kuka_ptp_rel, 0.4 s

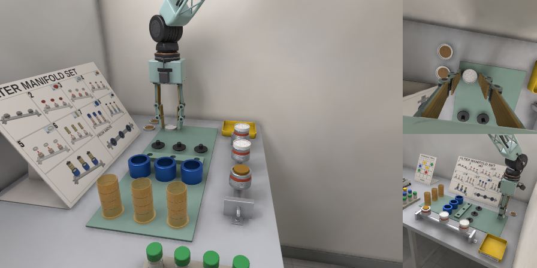R joints 35 61 70 0 49 54, 825 -563 36, 0 0 -100, -100 -1 0, 60. Torso joints 147. Camera 582 267 389, 13 -90 -43, -99 -15 2

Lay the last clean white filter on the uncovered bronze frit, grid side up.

PTP_REL {A1 0.00, A2 0.25, A3 -0.16, A4 0.00, A5 -0.02, A6 0.00}
GRIP(45.5)
